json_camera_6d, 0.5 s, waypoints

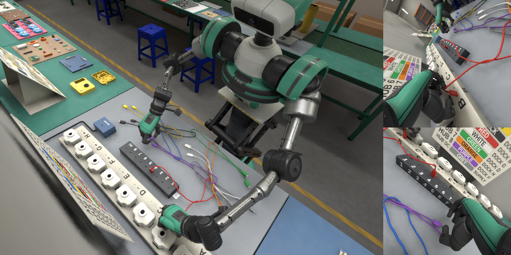R -183 58 955, -5 66 75, -60 58 -55, 11, tips 17 28 107, 18 65 108, 6 43 74, -10 40 66, -22 39 60. L -71 333 701, -30 71 64, 64 65 -41, 14, tips 17 -27 106, 17 -68 108, 6 -44 75, -10 -40 66, -21 -39 59. Base. Camera 796, 6 -67 -74
{"right": {"position": [-0.183, 0.058, 0.955], "rotation": [0.799, 0.475, -0.369, -0.600, 0.578, -0.554], "gripper": 0.011, "thumb": [0.017, 0.028, 0.107], "index": [0.018, 0.065, 0.108], "middle": [0.006, 0.043, 0.074], "ring": [-0.010, 0.040, 0.066], "little": [-0.022, 0.039, 0.060]}, "left": {"position": [-0.071, 0.333, 0.701], "rotation": [0.707, -0.285, 0.647, 0.640, 0.649, -0.412], "gripper": 0.014, "thumb": [0.017, -0.027, 0.106], "index": [0.017, -0.068, 0.108], "middle": [0.006, -0.044, 0.075], "ring": [-0.010, -0.040, 0.066], "little": [-0.021, -0.039, 0.059]}, "base": [0.000, 0.000, 0.000]}

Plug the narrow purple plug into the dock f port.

{"right": {"position": [-0.183, 0.059, 0.955], "rotation": [0.799, 0.475, -0.370, -0.600, 0.577, -0.554], "gripper": 0.011, "thumb": [0.017, 0.028, 0.107], "index": [0.018, 0.066, 0.108], "middle": [0.006, 0.043, 0.075], "ring": [-0.010, 0.040, 0.066], "little": [-0.021, 0.040, 0.059]}, "left": {"position": [-0.068, 0.268, 0.667], "rotation": [0.763, -0.128, 0.633, 0.505, 0.730, -0.461], "gripper": 0.013, "thumb": [0.017, -0.026, 0.106], "index": [0.017, -0.067, 0.107], "middle": [0.006, -0.043, 0.074], "ring": [-0.010, -0.040, 0.066], "little": [-0.021, -0.039, 0.059]}, "base": [0.000, 0.000, 0.000]}
